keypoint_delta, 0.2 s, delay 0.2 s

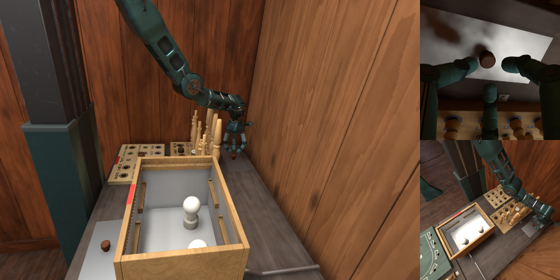R 160 502 948, 7 99 -16, -10 -15 -98, 34, tips 0 -25 153, 22 13 152, -22 12 153. Base. Camera 557, 3 44 90, 100 -8 0

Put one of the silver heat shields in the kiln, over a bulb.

R506520500499500489486502508t500505500i496498500m505497500 B500500500
